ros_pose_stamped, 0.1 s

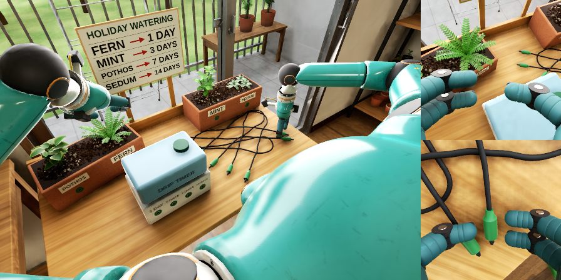R 418 -356 13, -7 -2 -100, 56 -83 -2, 27, tips 0 -23 129, 12 21 130, -12 21 130. L 496 191 305, 61 -29 -74, -43 -90 0, 26, tips 0 22 129, 12 -21 130, -12 -21 130. Base. Camera 6 221 616, 61 -38 -70, -55 -83 -2
right_pose: {position: {x: 0.4182, y: -0.3564, z: 0.0131}, orientation: {x: 0.955, y: 0.295, z: -0.035, w: 0.001}}
right_gripper: {position: 0.0267}
right_thumb: {thumb_x: 0.0000, thumb_y: -0.0226, thumb_z: 0.1292}
right_index: {index_x: 0.0115, index_y: 0.0212, index_z: 0.1305}
right_middle: {middle_x: -0.0115, middle_y: 0.0212, middle_z: 0.1305}
left_pose: {position: {x: 0.4963, y: 0.1912, z: 0.3050}, orientation: {x: 0.910, y: -0.204, z: 0.353, w: 0.080}}
left_gripper: {position: 0.0260}
left_thumb: {thumb_x: 0.0000, thumb_y: 0.0220, thumb_z: 0.1292}
left_index: {index_x: 0.0115, index_y: -0.0210, index_z: 0.1302}
left_middle: {middle_x: -0.0115, middle_y: -0.0210, middle_z: 0.1302}
base: {forward: 0.0000, left: 0.0000, turn_left: 0.000}

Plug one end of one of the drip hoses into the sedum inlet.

right_pose: {position: {x: 0.4183, y: -0.3564, z: 0.0011}, orientation: {x: 0.955, y: 0.296, z: -0.032, w: 0.000}}
right_gripper: {position: 0.0272}
right_thumb: {thumb_x: 0.0000, thumb_y: -0.0231, thumb_z: 0.1293}
right_index: {index_x: 0.0115, index_y: 0.0211, index_z: 0.1308}
right_middle: {middle_x: -0.0115, middle_y: 0.0211, middle_z: 0.1308}
left_pose: {position: {x: 0.4961, y: 0.1914, z: 0.3048}, orientation: {x: 0.910, y: -0.204, z: 0.353, w: 0.080}}
left_gripper: {position: 0.0256}
left_thumb: {thumb_x: 0.0000, thumb_y: 0.0224, thumb_z: 0.1290}
left_index: {index_x: 0.0115, index_y: -0.0212, index_z: 0.1302}
left_middle: {middle_x: -0.0115, middle_y: -0.0212, middle_z: 0.1302}
base: {forward: -0.0002, left: 0.0001, turn_left: 0.000}
